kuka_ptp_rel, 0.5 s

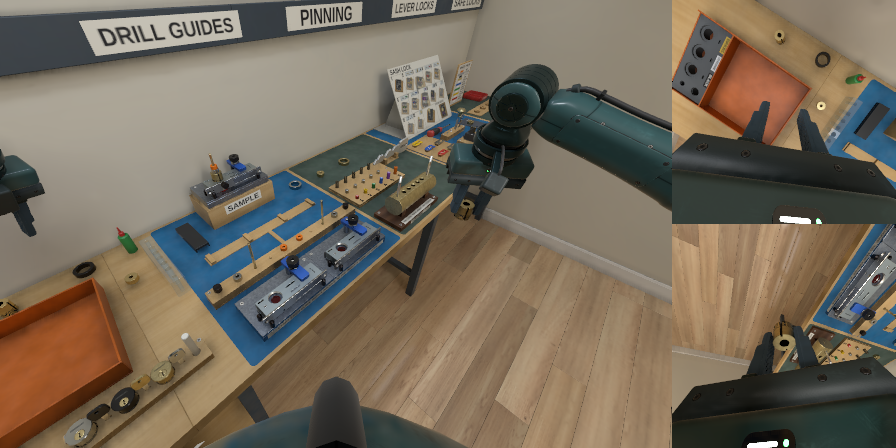R joints 82 46 -71 97 77 -98 56, 523 -241 230, 19 -3 -98, 15 99 0, 28. L joints 96 76 -88 94 73 -104 -103, 431 522 241, -1 34 -94, 89 -43 -16, 40. Torso joints 461. Base. Head 0 41. Camera 114 0 546, 75 0 -66, 0 -100 0

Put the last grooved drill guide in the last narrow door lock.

R: GRIP(18.5)
L: PTP_REL {A1 -1.94, A2 -1.12, A3 -2.33, A4 -23.47, A5 -6.31, A6 11.63, A7 -6.56}
